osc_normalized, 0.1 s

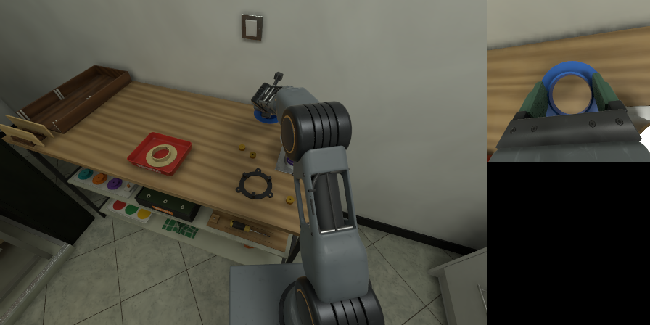R 735 35 141, 69 -21 -69, -30 -95 -1, 74. Base. Head -2 50. Camera 17 164 661, 64 -2 -77, -4 -100 0

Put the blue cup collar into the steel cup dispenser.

[-0.070, -0.045, 0.119, 0.002, 0.005, -0.016, -0.28, 0.000, 0.000, 0.000, 0.000, 0.000]
